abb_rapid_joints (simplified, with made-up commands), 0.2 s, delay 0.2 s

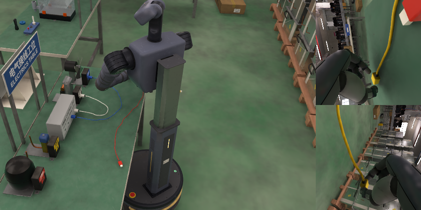R joints 59 22 -143 125 59 -115 156, 137 -302 68, -49 -59 -64, 77 -64 0, 6, tips 15 32 124, 16 61 125, 7 45 63, -10 42 56, -22 42 51. L joints 35 1 -83 70 -23 -44 13, 529 -129 23, 73 22 -64, -29 96 0, 18, tips 15 -24 124, 15 -69 125, 7 -44 74, -10 -40 66, -21 -39 59. Torso joints 814. Base. Camera -1174 937 1481, 58 -48 -66, -58 -81 7
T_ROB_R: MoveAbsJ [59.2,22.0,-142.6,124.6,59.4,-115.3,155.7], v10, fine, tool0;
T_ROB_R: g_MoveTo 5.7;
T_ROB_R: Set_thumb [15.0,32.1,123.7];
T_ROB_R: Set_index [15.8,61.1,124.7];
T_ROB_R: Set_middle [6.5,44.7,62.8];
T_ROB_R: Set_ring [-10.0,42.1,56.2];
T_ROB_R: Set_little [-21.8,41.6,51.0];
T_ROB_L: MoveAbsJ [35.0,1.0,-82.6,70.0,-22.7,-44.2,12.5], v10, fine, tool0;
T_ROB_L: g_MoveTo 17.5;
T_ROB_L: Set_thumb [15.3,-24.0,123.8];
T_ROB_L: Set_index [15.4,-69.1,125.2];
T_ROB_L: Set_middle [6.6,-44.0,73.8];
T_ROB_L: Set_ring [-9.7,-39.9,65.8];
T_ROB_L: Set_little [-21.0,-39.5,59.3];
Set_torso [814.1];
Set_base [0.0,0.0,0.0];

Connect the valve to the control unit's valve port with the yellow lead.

T_ROB_R: MoveAbsJ [59.2,21.9,-142.6,124.6,59.4,-115.3,155.6], v10, fine, tool0;
T_ROB_R: g_MoveTo 0.0;
T_ROB_R: Set_thumb [17.1,49.4,117.5];
T_ROB_R: Set_index [18.3,44.5,118.5];
T_ROB_R: Set_middle [6.5,44.7,62.7];
T_ROB_R: Set_ring [-10.2,42.3,56.0];
T_ROB_R: Set_little [-21.4,41.4,51.4];
T_ROB_L: MoveAbsJ [34.4,0.4,-82.4,68.2,-24.0,-43.1,13.6], v40, fine, tool0;
T_ROB_L: g_MoveTo 15.6;
T_ROB_L: Set_thumb [15.4,-27.1,123.9];
T_ROB_L: Set_index [15.3,-66.0,125.2];
T_ROB_L: Set_middle [6.6,-43.4,73.5];
T_ROB_L: Set_little [-21.4,-39.4,58.7];
Set_base [0.2,0.0,0.0];
